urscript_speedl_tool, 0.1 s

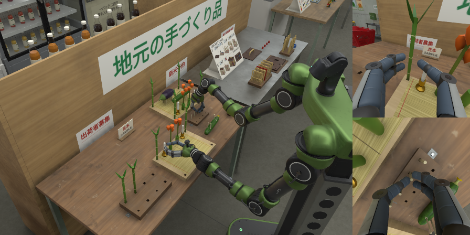R 189 1316 1673, 10 99 8, 99 -11 12, 3, tips 0 -10 145, 12 10 146, -12 10 147. L -11 1220 1211, -96 6 27, 27 -2 96, 24, tips 0 21 146, 12 -20 146, -12 -20 147. Base. Camera 1372, 2 64 77, 100 -3 0

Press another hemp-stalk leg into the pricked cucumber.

speedl(in_tool([0.000, 0.000, 0.000, 0.00, 0.00, 0.00]), a=5) # right
rq_move(255) # right
set_thumb([0.000, 0.013, 0.000]) # right
set_index([0.000, -0.013, -0.001]) # right
set_middle([0.000, -0.013, 0.000]) # right
speedl(in_tool([0.000, 0.000, 0.000, 0.00, 0.00, 0.00]), a=5) # left
rq_move(205) # left
set_thumb([0.000, 0.000, 0.000]) # left
set_index([0.000, 0.000, 0.000]) # left
set_middle([0.000, 0.000, 0.000]) # left
set_base([0.000, 0.000, 0.00])
